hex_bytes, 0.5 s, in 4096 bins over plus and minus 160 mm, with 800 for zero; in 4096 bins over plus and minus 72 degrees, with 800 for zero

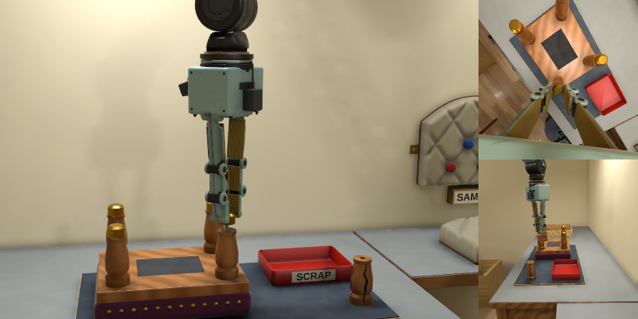R -21 269 1035, 0 100 0, 50 0 86, 29. Base. Camera 1268, 0 18 98, 100 -1 0

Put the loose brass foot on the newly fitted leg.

8057FE85D800800800FFF800800800
